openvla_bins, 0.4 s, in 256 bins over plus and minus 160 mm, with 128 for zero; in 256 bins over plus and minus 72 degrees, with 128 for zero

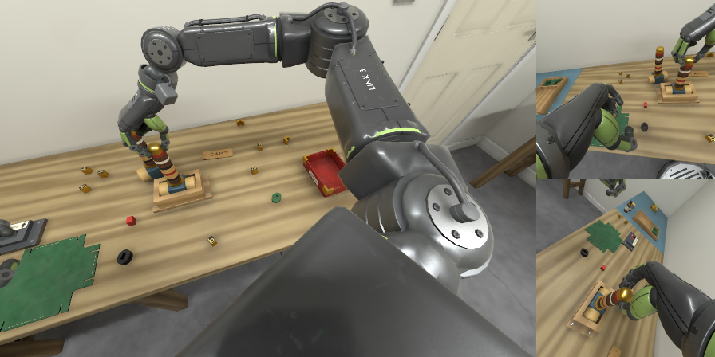R -271 -72 481, 0 60 80, -93 29 -21, 24, tips 13 28 124, 24 65 125, 7 68 125, -10 41 57, -21 41 52. L -383 108 307, 29 34 89, 66 61 -44, 29, tips 16 -16 107, 16 -77 108, 6 -44 74, -10 -40 66, -21 -39 59. Base. Head -41 53. Camera 547, 0 -60 -80

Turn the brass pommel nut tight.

128 128 128 129 162 174 21 129 129 128 128 128 128 128 128 128 128 129 127 128 129 127 128 128 128 128 128 128 78 128 128 128 128 128 128 128 128 128 128 128 128 128 128 128 128 128 128 128 128
